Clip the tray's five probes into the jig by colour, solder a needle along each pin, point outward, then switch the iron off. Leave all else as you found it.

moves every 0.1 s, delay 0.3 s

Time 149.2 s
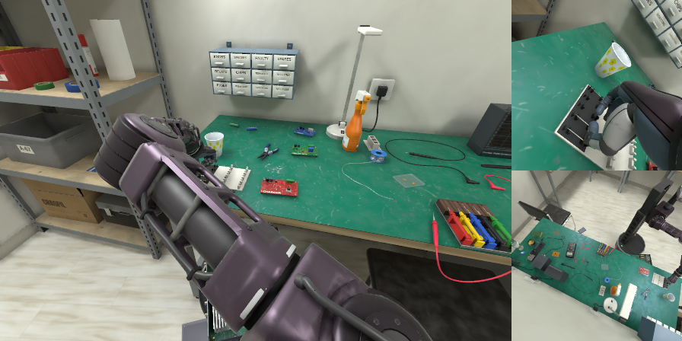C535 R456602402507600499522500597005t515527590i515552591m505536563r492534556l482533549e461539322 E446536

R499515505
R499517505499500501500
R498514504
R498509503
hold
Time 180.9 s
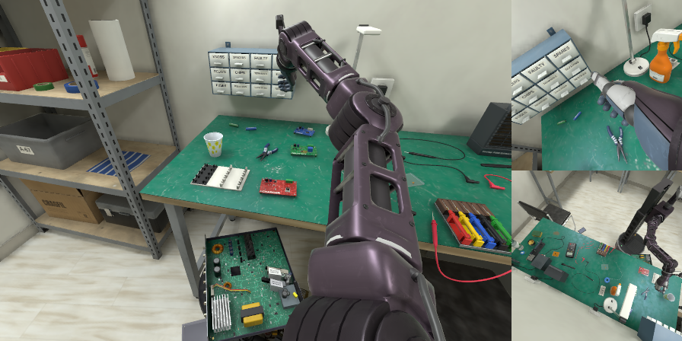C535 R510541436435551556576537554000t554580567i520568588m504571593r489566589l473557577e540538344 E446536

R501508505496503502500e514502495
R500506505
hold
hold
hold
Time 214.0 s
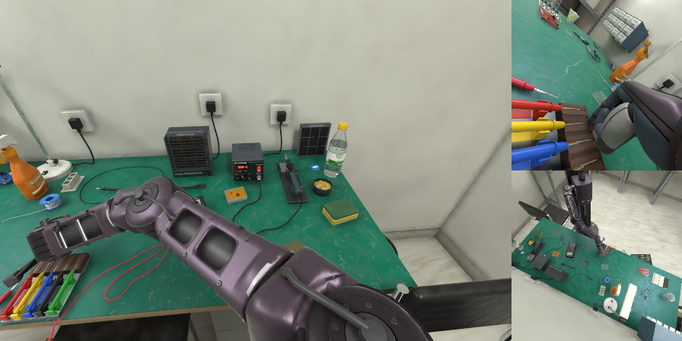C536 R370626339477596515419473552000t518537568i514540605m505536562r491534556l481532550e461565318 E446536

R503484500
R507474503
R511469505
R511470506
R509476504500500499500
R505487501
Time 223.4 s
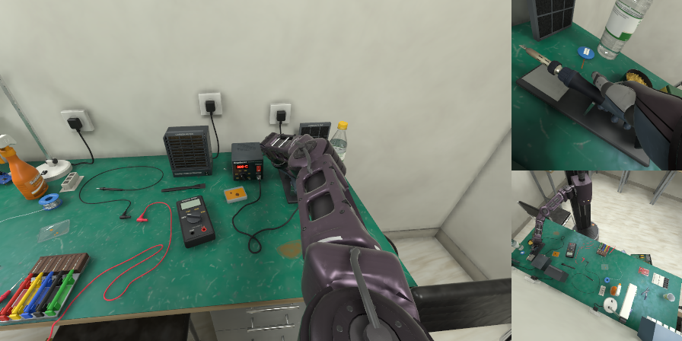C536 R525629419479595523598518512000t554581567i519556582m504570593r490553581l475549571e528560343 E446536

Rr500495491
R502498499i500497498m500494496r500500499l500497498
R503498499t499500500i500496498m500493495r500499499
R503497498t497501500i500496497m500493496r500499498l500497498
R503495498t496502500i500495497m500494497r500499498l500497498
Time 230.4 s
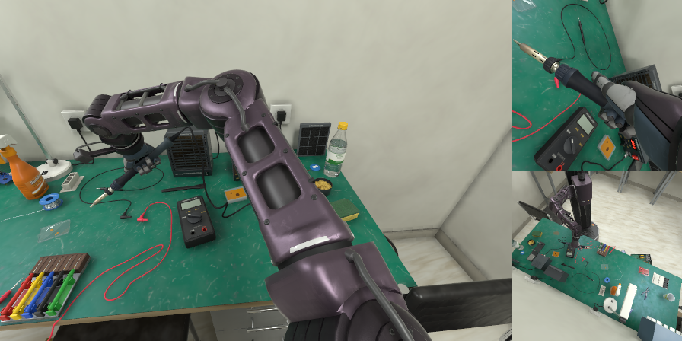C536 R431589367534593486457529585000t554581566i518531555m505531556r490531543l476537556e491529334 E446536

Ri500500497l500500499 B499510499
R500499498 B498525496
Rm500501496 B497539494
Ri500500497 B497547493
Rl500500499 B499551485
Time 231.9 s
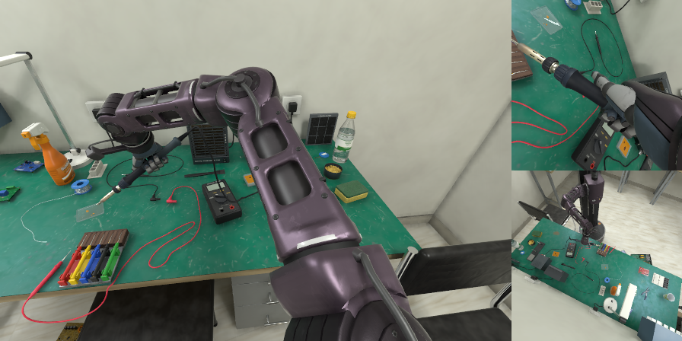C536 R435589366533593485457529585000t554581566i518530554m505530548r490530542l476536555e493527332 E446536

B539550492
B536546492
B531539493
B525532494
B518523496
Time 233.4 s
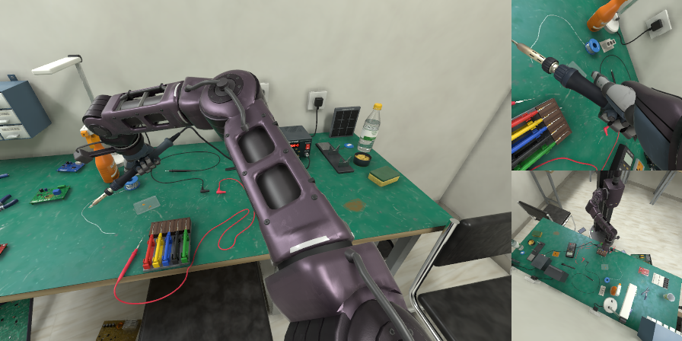C536 R431589366534593486457529585000t554581566i518530554m505530548r490530542l476536555e492529334 E446536

hold
R498508501
R496519505
R493532510
R491542513
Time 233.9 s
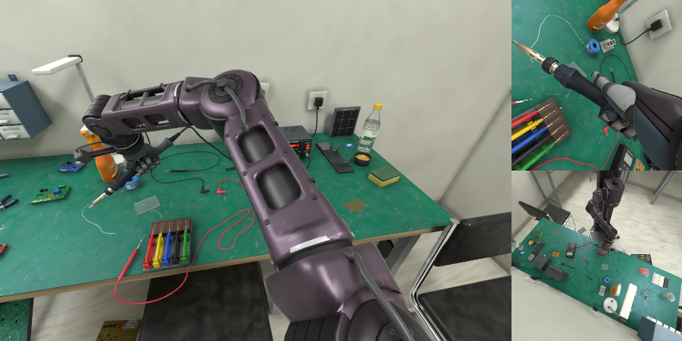C536 R431589367534593486457529585000t554581566i518530554m505530548r490530542l476536555e491529334 E446536

R490546514
R491544512501501501500
R495535507
R498523503
R500511500
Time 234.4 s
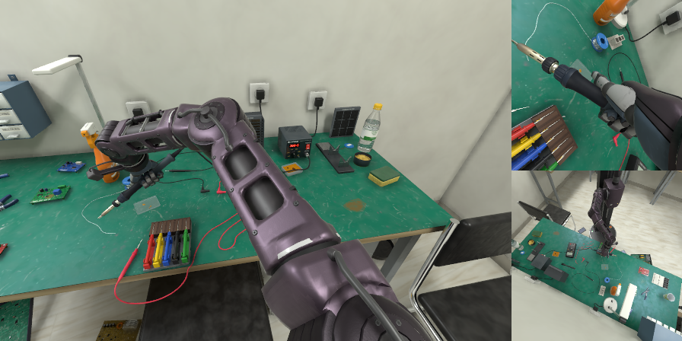C536 R428606372535593486457529585000t554581566i518530554m505530548r490530542l476536555e485540334 E446536

hold
hold
R500499499
hold
hold
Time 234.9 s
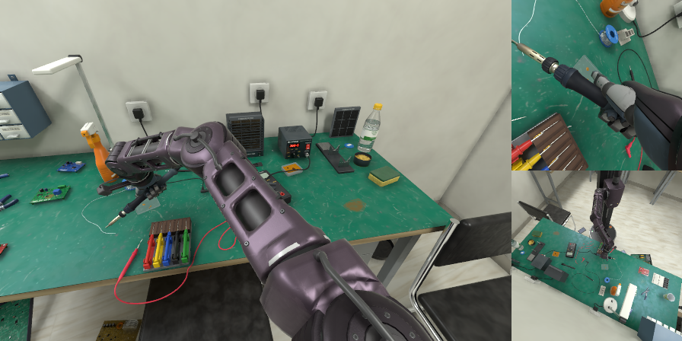C536 R426617374534593486457528586000t554581566i518530554m505530548r490530542l476536555e481548334 E446536

R499506502
R498513506
R497519509
R497520509
R498517506
R499512502
R500506497
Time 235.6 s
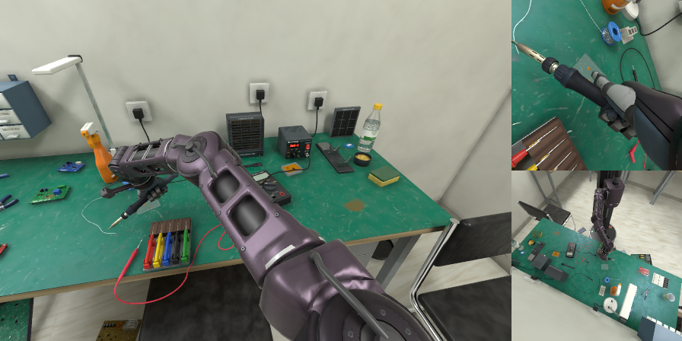C536 R425623377534593486458529586000t554581566i518530554m505530548r490530542l476536555e477556332 E446536

R501502494
R502500493
R502499493
R501499494
R501499495e504502502
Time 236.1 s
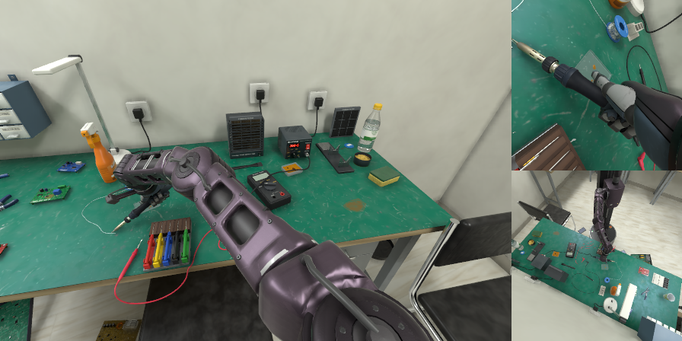C536 R425627377533593486457528586000t554581566i518530554m505530548r490530542l476536555e477558332 E446536

hold
hold
hold
R500498498
R500490498
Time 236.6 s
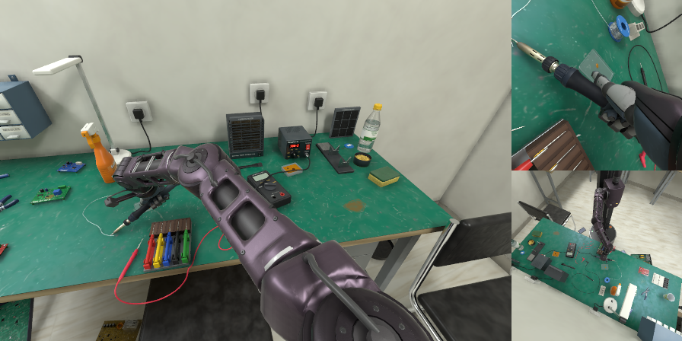C536 R425628376533593486458528586000t554581566i518530554m505530548r490530542l476536555e479558333 E446536

R501481498
R505474499
R511474498
R522480498
R535488497
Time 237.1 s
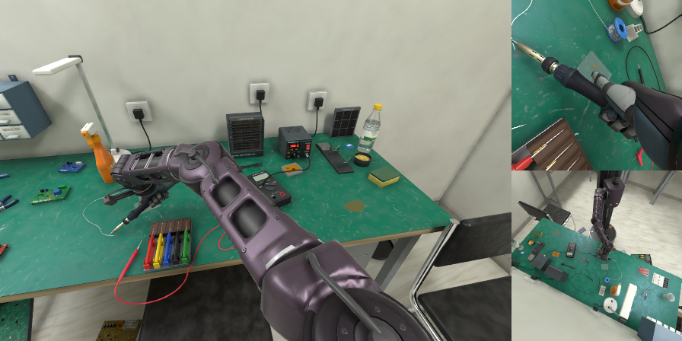C536 R425624375533593486457528586000t554581566i518530554m505530548r490530542l476536555e480556333 E446536

R544495497
R547498496e547489513
R547499496e546489509
R544499496e544493506
R533501497
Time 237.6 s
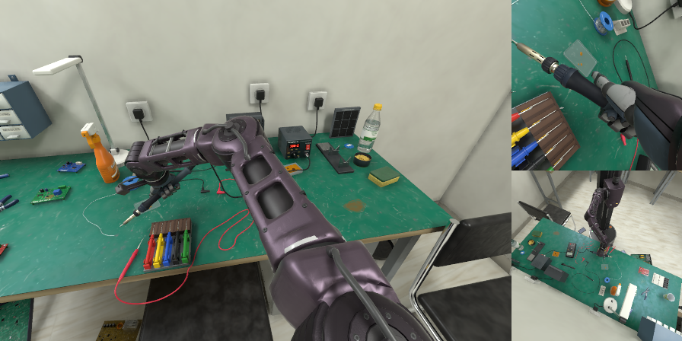C536 R441617375533593487457528586000t554581566i518530554m505530548r490530542l476536555e500546341 E446536

R520502498
R509502498
R503500499500500499500
hold
R500499499
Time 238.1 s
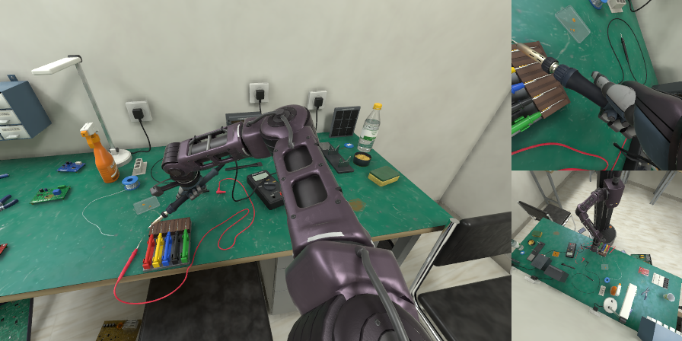C536 R457617374533593486457528586000t554581566i518530554m505530548r490530542l476536555e514544343 E446536

hold
R499502498
R499507498
R499510498e501510501
R500511498e502511501
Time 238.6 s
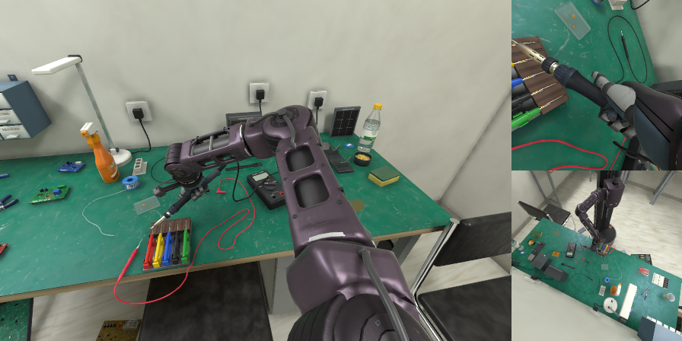C536 R458617374534593486458528586000t554581566i518530554m505530548r490530542l476536555e514544343 E446536

R501508499e502509501
hold
hold
hold
hold
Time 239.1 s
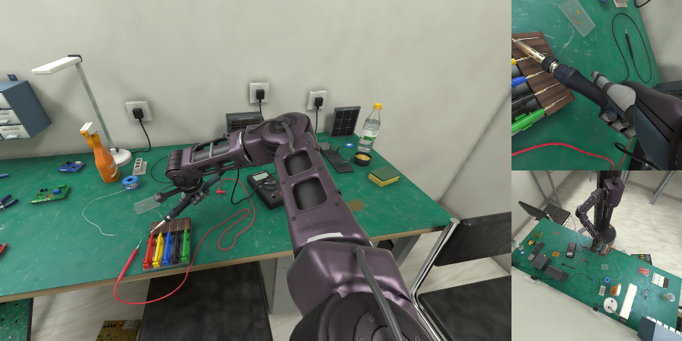C536 R457622374533593486457528586000t554581566i518530553m505530548r490530542l476536555e514549344 E446536

R500500499
hold
hold
hold
hold
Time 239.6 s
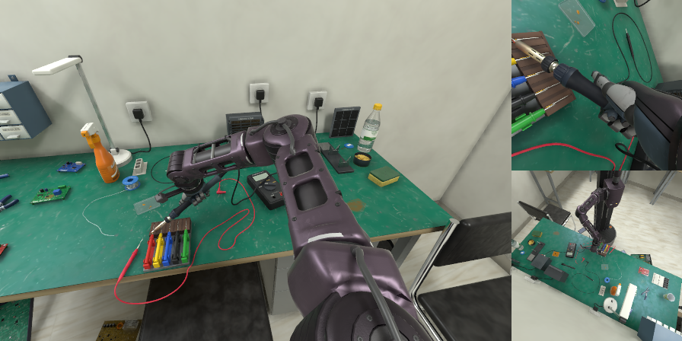C536 R458622374533593486457528586000t555581566i518530553m505530548r490530542l476536555e515549344 E446536

hold
hold
hold
hold
hold
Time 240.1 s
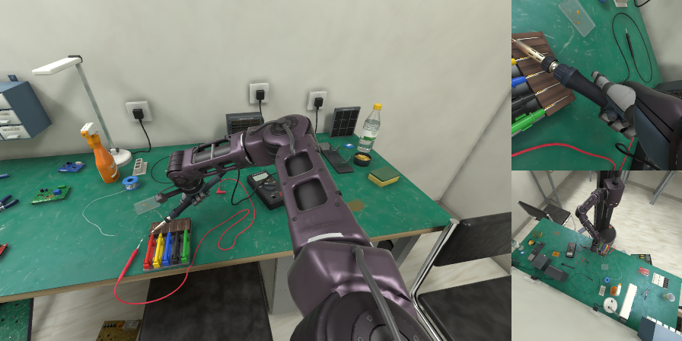C536 R458622374533593486457528586000t555581566i518530553m505530548r490530542l476536555e514549344 E446536

hold
hold
hold
hold
hold
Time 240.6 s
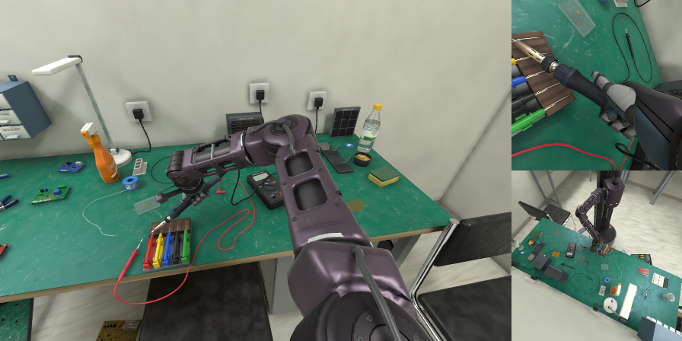C536 R458622374533593486457528586000t555581566i518530553m505530548r490530542l476536555e514549344 E446536

hold
hold
hold
hold
hold
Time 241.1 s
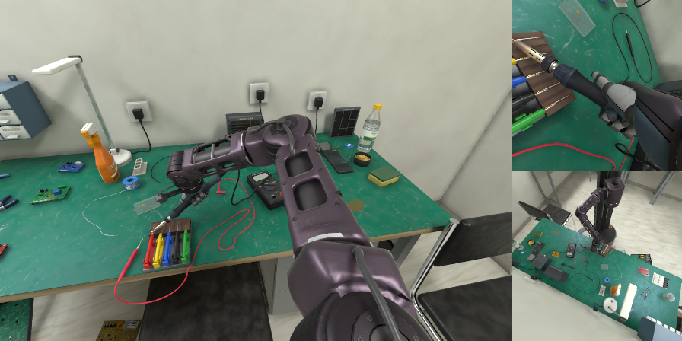C536 R458622374533593486457528586000t555581566i518530553m505530548r490530542l476536555e514549344 E446536

hold
hold
hold
hold
hold
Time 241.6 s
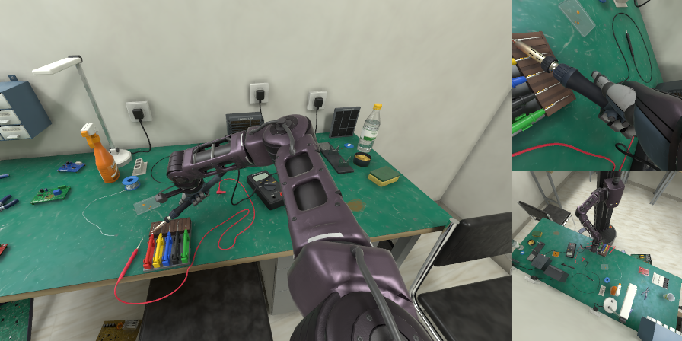C536 R458622374533593486457528586000t555581566i518530553m505530548r490530542l476536555e514549344 E446536

hold
hold
hold
hold
hold
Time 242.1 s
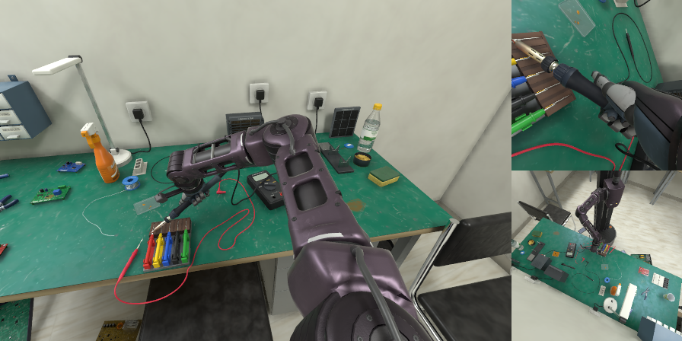C536 R458622374533593486457528586000t555581566i518530553m505530548r490530542l476536555e514549344 E446536

hold
hold
hold
hold
R500492499
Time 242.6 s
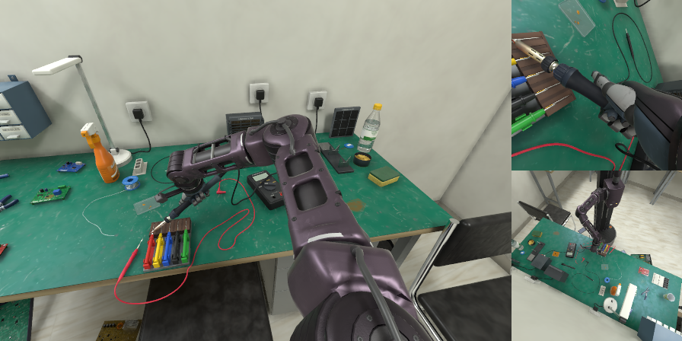C536 R458622374533593486457528586000t555581566i518530553m505530548r490530542l476536555e514549344 E446536

R498485499
R489483499
R478487499
R465493500
R456497501
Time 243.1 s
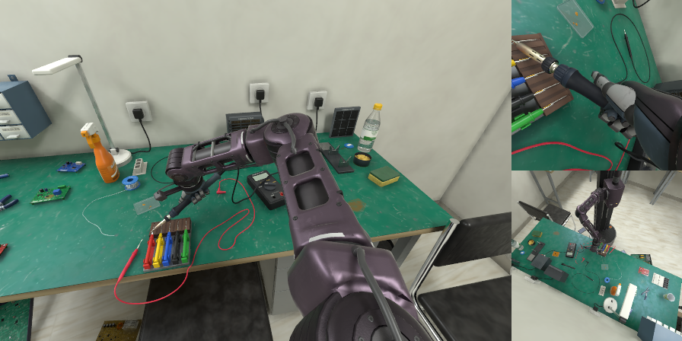C536 R457619374534593486457528586000t554581566i518530554m505530548r490530542l476536555e514547343 E446536

R451499500
R452500500e449506485
R460505500
R471510500
R482518500
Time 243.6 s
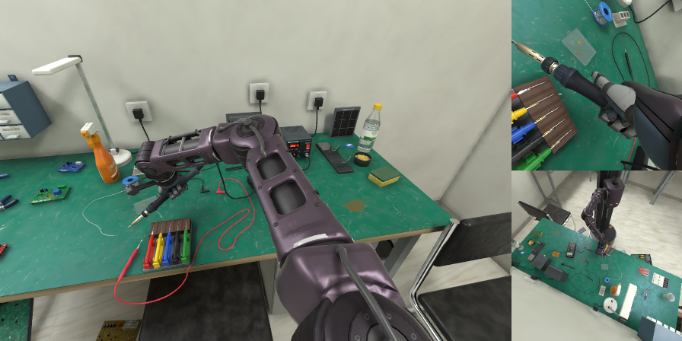C536 R437616374534593486458529586000t554581566i518530554m505530548r490530542l476536555e492549339 E446536

R489522499
R493520499
R497514500
R499507502
R501502504
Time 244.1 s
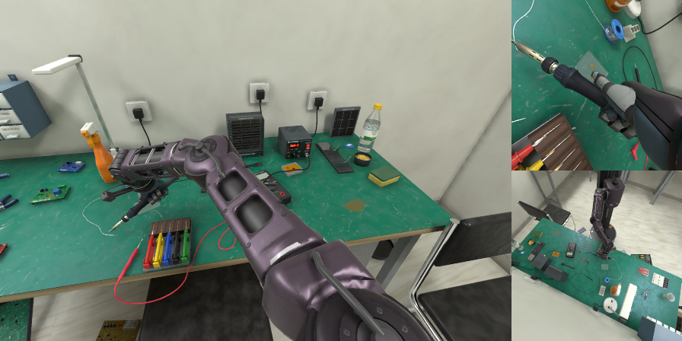C536 R426624374534593486458529586000t554581566i518530554m505530548r490530542l476536555e480557333 E446536

R501500504
R501499504
R500499504
R500499503
hold
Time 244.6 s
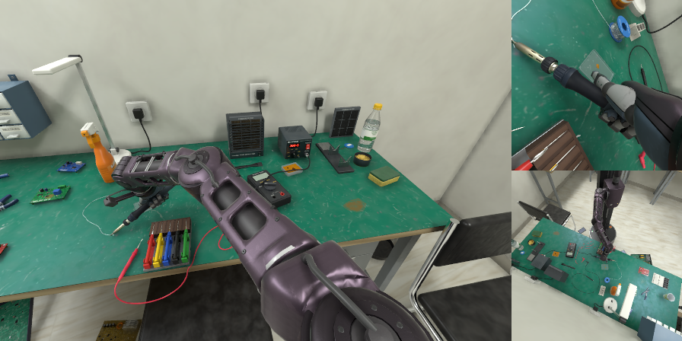C536 R425627376534593486457529586000t555581566i518529554m505530548r490530542l476536555e478560332 E446536

hold
hold
R501498500
R501490500
R501481499
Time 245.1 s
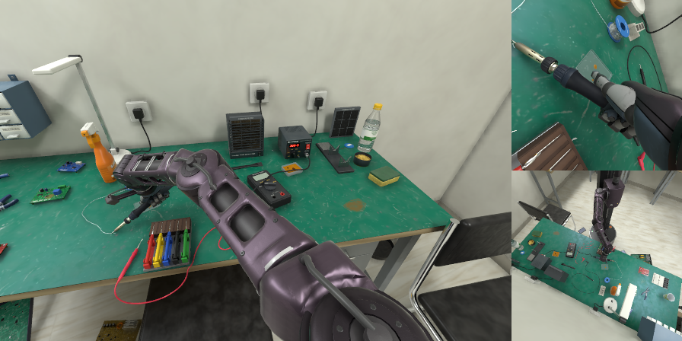C536 R425627378534593486457529586000t555581566i518529554m505530548r490530542l476536555e477560332 E446536

R504474498
R510474497
R523480496
R535488495e543479517
R545495494e549482517
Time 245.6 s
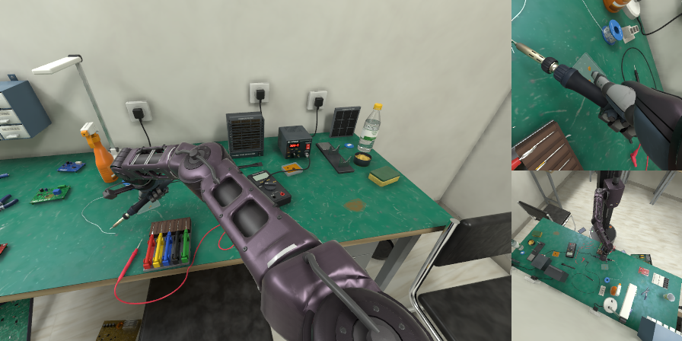C536 R426620378534593486457528586000t554581566i518530554m505530548r490530542l476536555e482554335 E446536

R548498493
R548499492
R544499493
R533501495
R521503496
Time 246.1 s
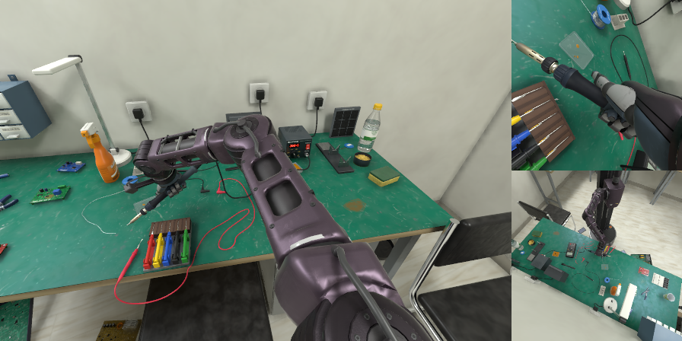C536 R446616375534593487457528586000t554581566i518530554m505530548r490530542l476536555e505547342 E446536

R509502498
hold
hold
hold
hold
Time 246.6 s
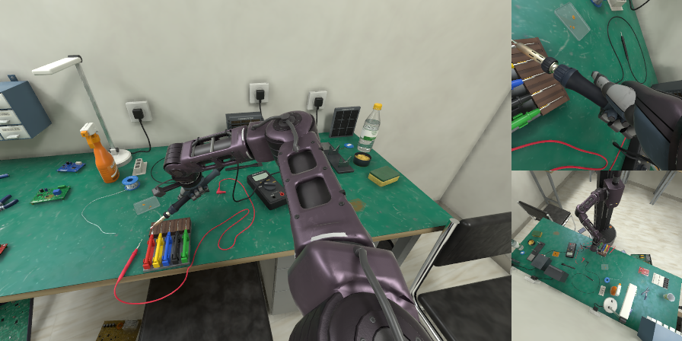C536 R458617374534593486457528586000t554581566i518530554m505530548r490530542l476536555e515547343 E446536

R500505498
R500510497
R500511498
R500509499
R500506499
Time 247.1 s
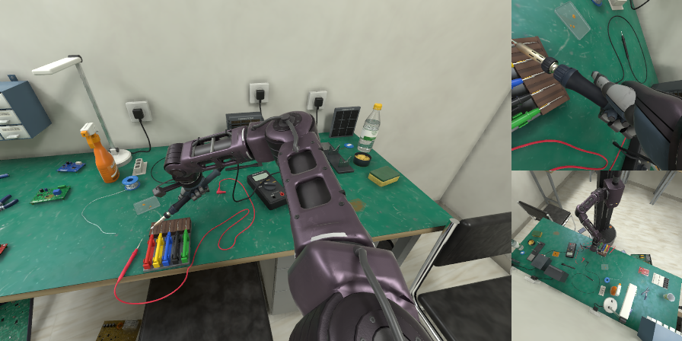C536 R458618374534593486458528586000t554581566i518530554m505530548r490530542l476536555e515547343 E446536

hold
hold
hold
hold
hold
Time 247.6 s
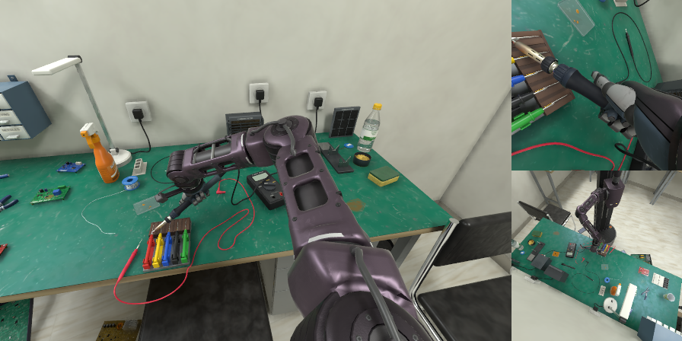C536 R458622374533593486457528586000t554581566i518529553m505530548r490530542l476536555e515549344 E446536

hold
hold
hold
hold
hold
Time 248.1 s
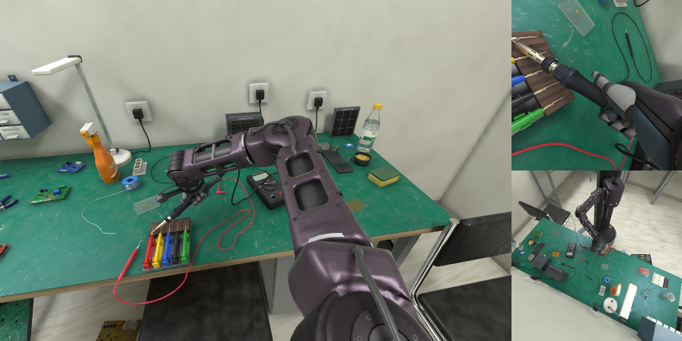C536 R458622374533593486457528586000t554581566i518529553m505530548r490530542l476536555e515549344 E446536

hold
hold
hold
hold
hold
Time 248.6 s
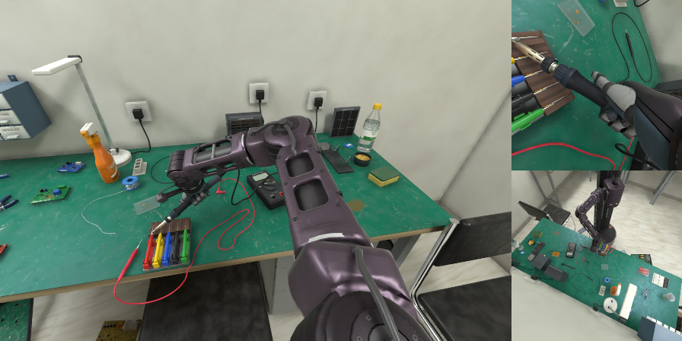C536 R458622374533593486457528586000t554581566i518529553m505530548r490530542l476536555e515549344 E446536

hold
hold
hold
hold
hold
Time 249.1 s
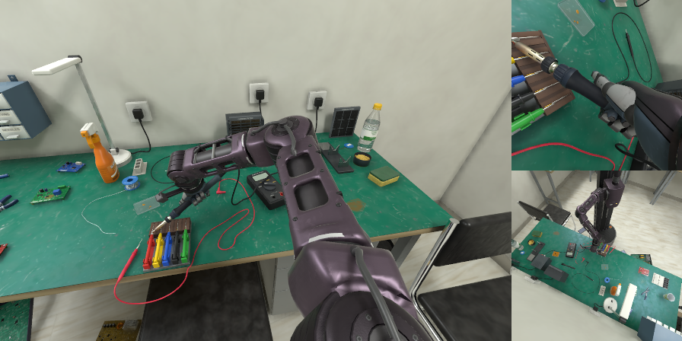C536 R458622374533593486457528586000t554581566i518529553m505530548r490530542l476536555e515549344 E446536

hold
R499492499
R497484499e498491499
R489483500e491489498
R479487502
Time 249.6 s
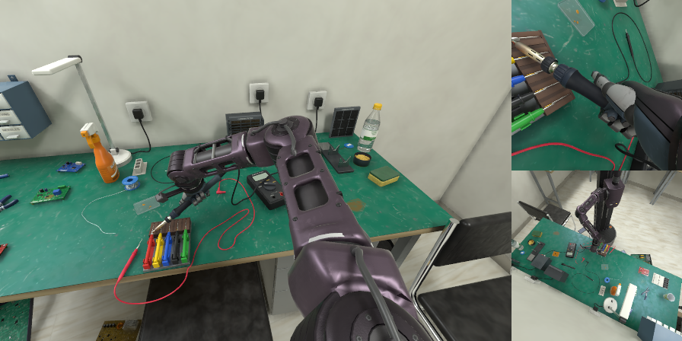C536 R458622374533593486457528586000t554581566i518529553m505530548r490530542l476536555e515549344 E446536

R466493505
R456498506
R451499507
R452500507
R461504505
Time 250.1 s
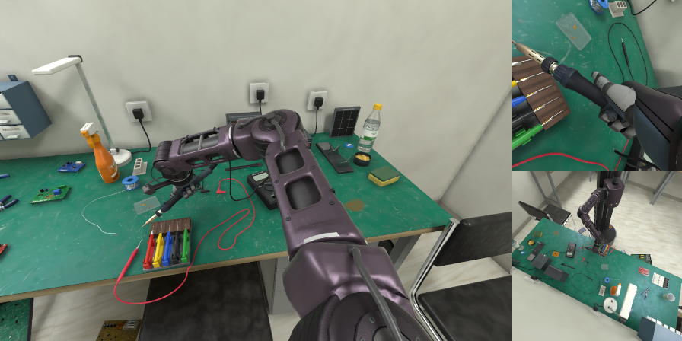C536 R447616375534593486458529586000t554581566i518530554m505530548r490530542l476536555e502547342 E446536

R471511504
R481518503
R488523501
R494520500
R498514499
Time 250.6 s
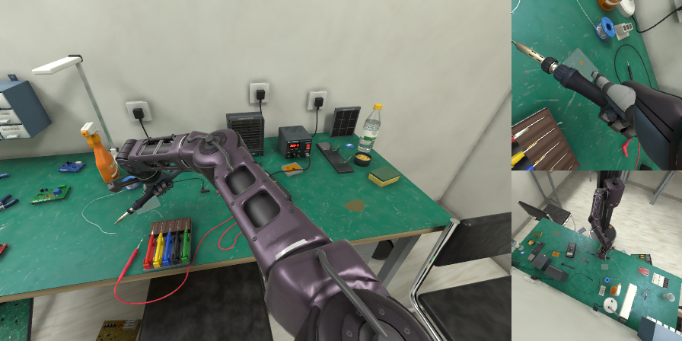C536 R429618378534593486458529586000t554581566i518530554m505530548r490530542l476536555e483554335 E446536

R499507497
R500502494
R501499493
R501499493
R501499494
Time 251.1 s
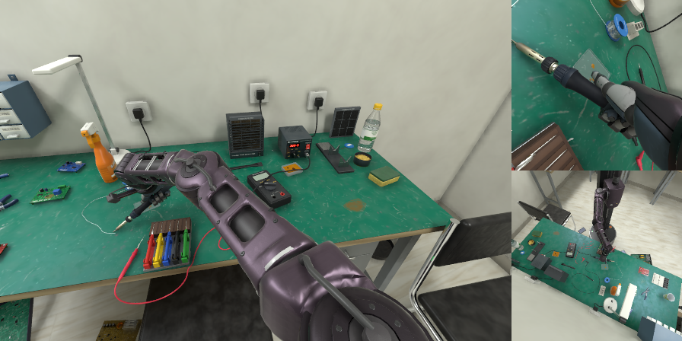C536 R425627378534593486458529586000t554581566i518529554m505530548r490530542l476536555e478561332 E446536

R500499495
hold
R500500497
hold
R501498498
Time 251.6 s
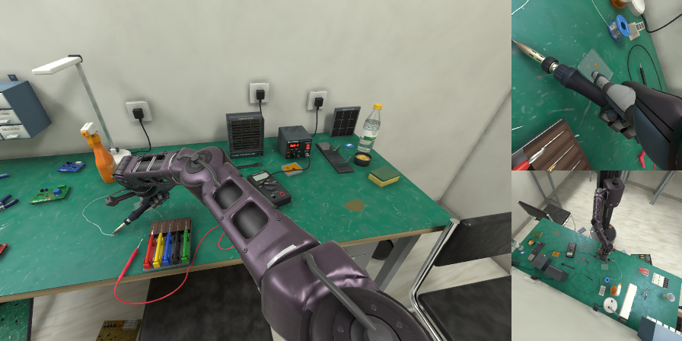C536 R425627376534593486458528586000t554581566i518530554m505530548r490530542l476536555e479559333 E446536

R501489499e501491501
R501479499e503484502
R506472499
R514473498
R529481499
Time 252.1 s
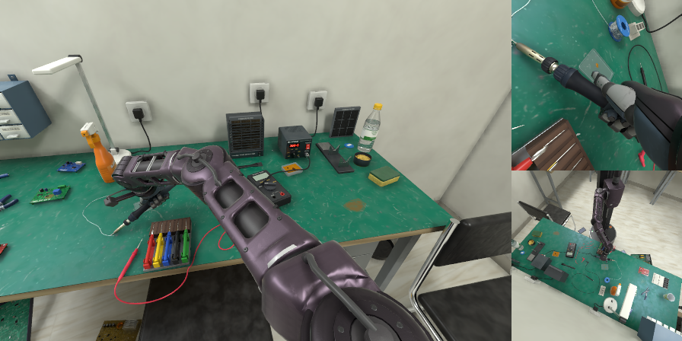C536 R426625376534593486458528586000t554581566i518530554m505530548r490530542l476536555e480556333 E446536

R542490498
R551497498
R553499498e554490512
R552499498
R549499497
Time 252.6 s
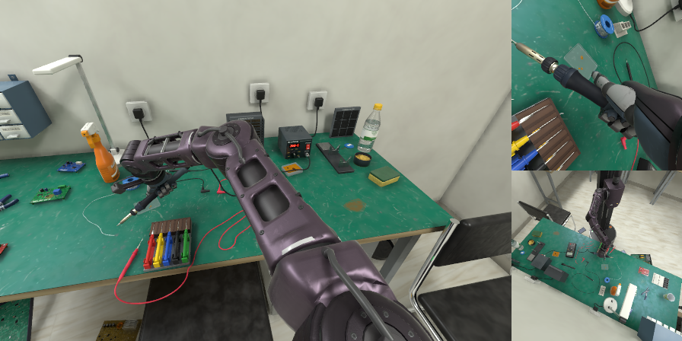C536 R439616376534593487457528586000t554581566i518530554m505530548r490530542l476536555e499548341 E446536

R537501498
R524502498
R511502499
hold
hold
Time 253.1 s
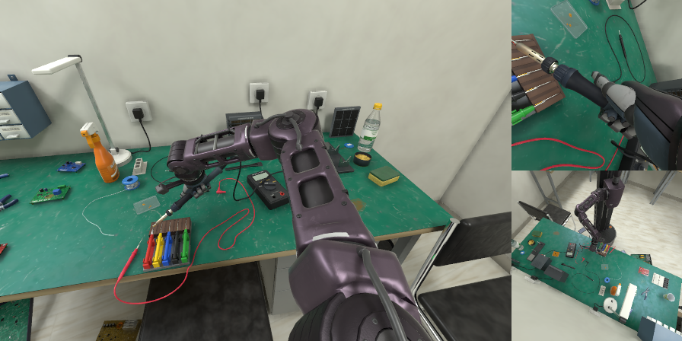C536 R460616375534593486457528586000t554581566i518530554m505530548r490530542l476536555e518546343 E446536

hold
hold
R500504498
R500510497
R500512498
